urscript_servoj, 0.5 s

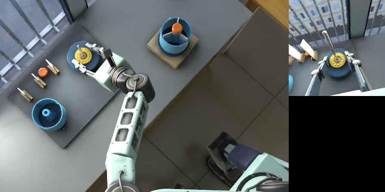R joints -46 84 -60 110 -22 -55 -103, 690 -2 825, 79 5 -61, 6 -100 0, 55. Torso joints 377. Base. Camera 339 153 2144, 9 -14 -99, -75 -66 2
servoj([-0.8032, 1.4643, -1.0481, 1.9115, -0.3864, -0.9515, -1.8053])
rq_move(153)
set_torso([0.377])
set_base([0.000, 0.000, 0.0000])

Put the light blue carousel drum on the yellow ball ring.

servoj([-0.8197, 1.4370, -1.0607, 1.9515, -0.4043, -0.9646, -1.8063])
rq_move(55)
